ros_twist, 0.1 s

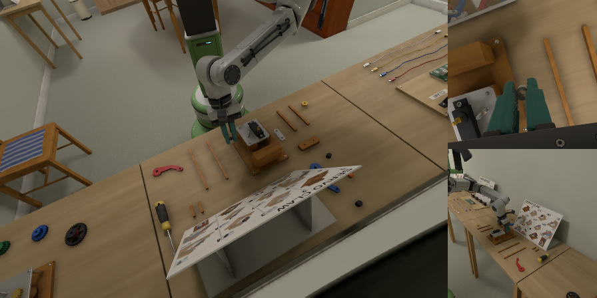R 727 58 122, 33 6 -94, 18 -98 0, 15. Base. Camera 1143 67 648, -58 -6 -81, 11 98 -15

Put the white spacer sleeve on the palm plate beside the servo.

twist: {linear: {x: -0.110, y: 0.177, z: 0.039}, angular: {x: 0.00, y: -0.02, z: 0.41}}
gripper: {position: 0.000}
cmd_vel: {linear: {x: 0.000, y: 0.000}, angular: {z: 0.00}}
